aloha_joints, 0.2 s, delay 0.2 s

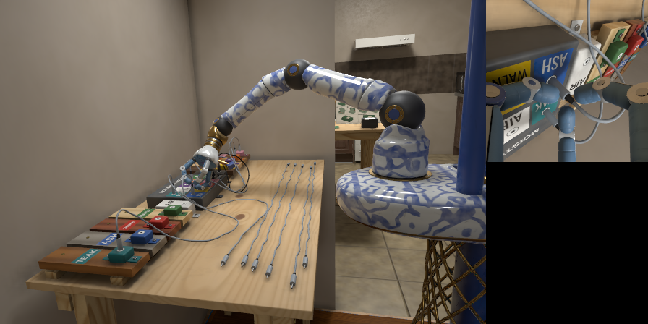R joints 30 64 24 67 33 56 -106, 684 -5 74, 25 70 -67, 28 61 74, 18, tips 0 -18 133, 15 8 132, -14 8 132. Torso joints 580. Base. Camera 248 988 395, 25 -94 -23, -97 -24 -6
[0.531, 1.119, 0.413, 1.167, 0.575, 0.973, -1.855, 0.13, 0.000, -0.018, 0.133, 0.015, 0.008, 0.132, -0.014, 0.008, 0.132, 0.580, 0.000, 0.000, 0.000]

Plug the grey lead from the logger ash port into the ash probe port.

[0.534, 1.115, 0.413, 1.168, 0.574, 0.977, -1.855, 0.16, 0.000, -0.019, 0.133, 0.017, 0.010, 0.133, -0.017, 0.010, 0.133, 0.580, 0.000, 0.000, 0.000]
